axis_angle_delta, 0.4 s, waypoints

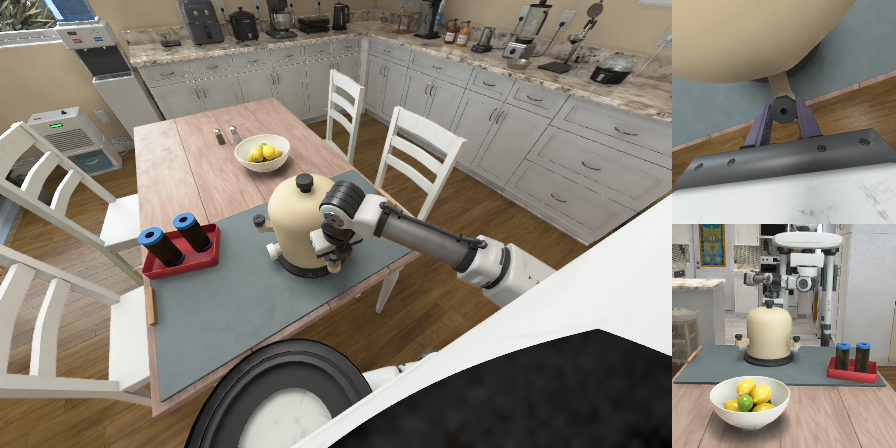R 528 -176 166, 21 -2 -98, -5 -100 1, 33. Base. Head -27 49. Camera 240 -35 653, 58 -30 -75, -45 -89 0

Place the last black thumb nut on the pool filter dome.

position: 0.0 0.0 -1.4; rotation: 0.16 -0.98 0.11 0.1; gripper: 2.8
base: 0.0 0.0 0.0
head: 0.1 0.0
